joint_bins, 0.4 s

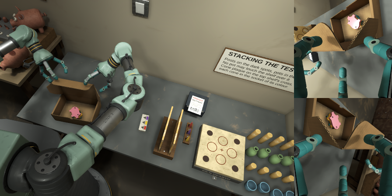R joints 74 25 -78 54 158 -111 -20, 542 -101 219, -40 60 -69, 27 80 54, 91, tips 0 -53 147, 46 27 147, -46 27 147. L joints 68 24 -63 56 150 -119 -10, 540 99 220, -39 -61 -69, -28 79 -54, 90, tips 0 53 147, 46 -26 147, -45 -27 146. Torso joints 437. Base. Camera -16 -445 1034, 54 6 -84, 19 -98 6

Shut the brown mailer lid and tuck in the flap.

126 127 138 153 98 122 141 144 128 132 128 123 125 128 133 125 128 131 129 121 152 109 128 131 129 128 122 128 123 131 128 133 131 128 128 128 128 128
